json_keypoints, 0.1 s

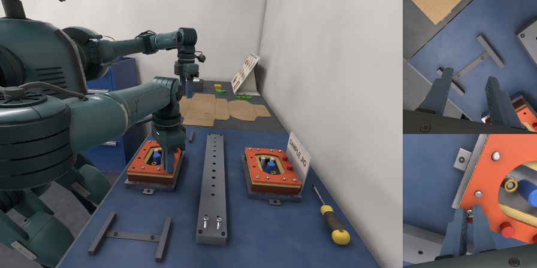R 409 -79 870, 0 0 -100, -57 82 0, 9. L 407 284 977, 0 0 -100, 60 -80 0, 42. Base. Camera 519 -551 1202, -5 90 -43, 100 7 4
{"right": {"points": [409.7, -79.5, 989.8, 417.8, -90.9, 869.7, 401.1, -67.0, 869.9]}, "left": {"points": [407.4, 284.2, 1096.5, 425.6, 259.5, 976.4, 388.6, 309.0, 976.6]}, "base": [0.0, 0.0, 0.000]}

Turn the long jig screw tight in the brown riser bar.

{"right": {"points": [408.9, -78.6, 989.8, 410.1, -89.7, 869.9, 407.6, -69.4, 869.7]}, "left": {"points": [407.4, 284.0, 1096.4, 425.5, 259.4, 976.4, 388.6, 308.8, 976.5]}, "base": [0.1, -0.1, 0.000]}
